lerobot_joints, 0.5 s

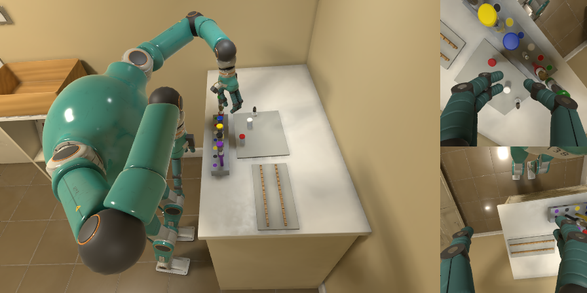R joints 115 72 -66 137 120 -90 3, 279 -142 1078, 0 0 -100, 0 100 0, 126, tips 0 -75 146, 12 74 147, -12 74 147. L joints 79 81 -53 128 98 -91 23, 375 243 983, 2 -3 -100, -73 68 -4, 32, tips 0 25 145, 12 -24 147, -12 -24 147. Torso joints 461. Base. Camera 468 -575 1670, -12 65 -75, 99 10 -7
{"right_j1.pos": 115.2, "right_j2.pos": 71.5, "right_j3.pos": -66.2, "right_j4.pos": 137.3, "right_j5.pos": 119.8, "right_j6.pos": -90.0, "right_j7.pos": 2.8, "right_grip.pos": 100, "right_thumb_x.pos": 0.0, "right_thumb_y.pos": -74.9, "right_thumb_z.pos": 145.6, "right_index_x.pos": 11.5, "right_index_y.pos": 73.6, "right_index_z.pos": 146.7, "right_middle_x.pos": -11.5, "right_middle_y.pos": 73.6, "right_middle_z.pos": 146.7, "left_j1.pos": 79.0, "left_j2.pos": 81.3, "left_j3.pos": -52.7, "left_j4.pos": 127.6, "left_j5.pos": 98.1, "left_j6.pos": -91.0, "left_j7.pos": 22.9, "left_grip.pos": 25, "left_thumb_x.pos": 0.0, "left_thumb_y.pos": 24.8, "left_thumb_z.pos": 145.1, "left_index_x.pos": 11.5, "left_index_y.pos": -24.2, "left_index_z.pos": 147.0, "left_middle_x.pos": -11.5, "left_middle_y.pos": -24.3, "left_middle_z.pos": 146.7, "t1.pos": 461.0, "forward.pos": 0.0, "left.pos": 0.0, "turn_left.pos": 0.0}

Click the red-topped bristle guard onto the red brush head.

{"right_j1.pos": 115.6, "right_j2.pos": 71.7, "right_j3.pos": -65.9, "right_j4.pos": 137.4, "right_j5.pos": 120.1, "right_j6.pos": -90.1, "right_j7.pos": 3.0, "right_grip.pos": 100, "right_thumb_x.pos": 0.0, "right_thumb_y.pos": -74.9, "right_thumb_z.pos": 145.6, "right_index_x.pos": 11.5, "right_index_y.pos": 73.6, "right_index_z.pos": 146.8, "right_middle_x.pos": -11.5, "right_middle_y.pos": 73.6, "right_middle_z.pos": 146.8, "left_j1.pos": 77.4, "left_j2.pos": 65.3, "left_j3.pos": -62.4, "left_j4.pos": 116.7, "left_j5.pos": 83.8, "left_j6.pos": -88.3, "left_j7.pos": 25.5, "left_grip.pos": 25, "left_thumb_x.pos": 0.0, "left_thumb_y.pos": 24.7, "left_thumb_z.pos": 145.2, "left_index_x.pos": 11.5, "left_index_y.pos": -24.0, "left_index_z.pos": 147.1, "left_middle_x.pos": -11.5, "left_middle_y.pos": -24.2, "left_middle_z.pos": 146.8, "t1.pos": 460.1, "forward.pos": -0.1, "left.pos": -0.2, "turn_left.pos": 0.0}
